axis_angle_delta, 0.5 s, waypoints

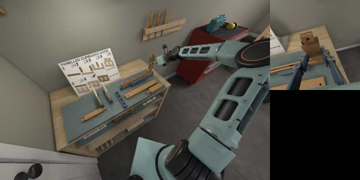R 710 184 1011, 48 54 -70, 75 -67 0, 44. Base. Camera -7 154 1524, 60 16 -79, 26 -97 0

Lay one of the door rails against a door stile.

position: 0.0 0.0 -2.3; rotation: -0.05 1.00 -0.05 0.2; gripper: 3.5
base: 0.0 0.0 0.0
